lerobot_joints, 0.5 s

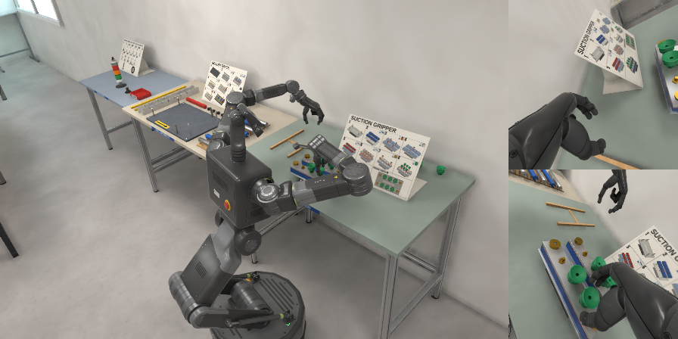R joints 115 39 -96 123 77 -61 50, 424 -39 979, 0 0 -100, 76 64 0, 55, tips 15 11 124, 24 80 126, 6 82 125, -10 41 60, -22 40 54. L joints 123 43 -112 67 126 -61 -28, 621 260 1042, 0 -1 -100, -70 71 -1, 47, tips 15 -16 124, 24 -77 125, 6 -77 125, -10 -41 66, -22 -40 59. Torso joints 226. Base. Camera -577 -1288 2066, 39 74 -55, 85 -52 -11
{"right_j1.pos": 114.5, "right_j2.pos": 39.3, "right_j3.pos": -95.8, "right_j4.pos": 123.1, "right_j5.pos": 77.4, "right_j6.pos": -61.3, "right_j7.pos": 50.3, "right_grip.pos": 57, "right_thumb_x.pos": 14.7, "right_thumb_y.pos": 11.1, "right_thumb_z.pos": 124.1, "right_index_x.pos": 24.5, "right_index_y.pos": 79.5, "right_index_z.pos": 125.5, "right_middle_x.pos": 6.2, "right_middle_y.pos": 82.3, "right_middle_z.pos": 124.8, "right_ring_x.pos": -10.0, "right_ring_y.pos": 40.9, "right_ring_z.pos": 60.3, "right_little_x.pos": -21.7, "right_little_y.pos": 40.0, "right_little_z.pos": 54.0, "left_j1.pos": 122.6, "left_j2.pos": 43.5, "left_j3.pos": -112.0, "left_j4.pos": 67.2, "left_j5.pos": 125.8, "left_j6.pos": -60.9, "left_j7.pos": -28.4, "left_grip.pos": 48, "left_thumb_x.pos": 15.2, "left_thumb_y.pos": -15.9, "left_thumb_z.pos": 124.1, "left_index_x.pos": 24.0, "left_index_y.pos": -77.5, "left_index_z.pos": 125.4, "left_middle_x.pos": 6.4, "left_middle_y.pos": -77.3, "left_middle_z.pos": 125.1, "left_ring_x.pos": -9.8, "left_ring_y.pos": -40.5, "left_ring_z.pos": 66.0, "left_little_x.pos": -21.7, "left_little_y.pos": -39.5, "left_little_z.pos": 59.5, "t1.pos": 225.8, "forward.pos": 0.0, "left.pos": 0.0, "turn_left.pos": 0.0}

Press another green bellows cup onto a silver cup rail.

{"right_j1.pos": 118.2, "right_j2.pos": 45.7, "right_j3.pos": -93.4, "right_j4.pos": 125.2, "right_j5.pos": 83.6, "right_j6.pos": -64.5, "right_j7.pos": 47.3, "right_grip.pos": 58, "right_thumb_x.pos": 14.7, "right_thumb_y.pos": 11.5, "right_thumb_z.pos": 124.5, "right_index_x.pos": 24.0, "right_index_y.pos": 81.9, "right_index_z.pos": 125.5, "right_middle_x.pos": 6.3, "right_middle_y.pos": 82.2, "right_middle_z.pos": 125.1, "right_ring_x.pos": -10.0, "right_ring_y.pos": 39.0, "right_ring_z.pos": 64.8, "right_little_x.pos": -21.0, "right_little_y.pos": 38.6, "right_little_z.pos": 59.4, "left_j1.pos": 122.6, "left_j2.pos": 43.5, "left_j3.pos": -112.1, "left_j4.pos": 67.3, "left_j5.pos": 125.8, "left_j6.pos": -60.8, "left_j7.pos": -28.3, "left_grip.pos": 49, "left_thumb_x.pos": 15.8, "left_thumb_y.pos": -16.0, "left_thumb_z.pos": 124.0, "left_index_x.pos": 24.0, "left_index_y.pos": -77.5, "left_index_z.pos": 125.4, "left_middle_x.pos": 6.4, "left_middle_y.pos": -77.3, "left_middle_z.pos": 124.8, "left_ring_x.pos": -9.9, "left_ring_y.pos": -40.6, "left_ring_z.pos": 66.1, "left_little_x.pos": -21.6, "left_little_y.pos": -39.5, "left_little_z.pos": 59.5, "t1.pos": 226.4, "forward.pos": 0.0, "left.pos": 0.0, "turn_left.pos": 0.0}
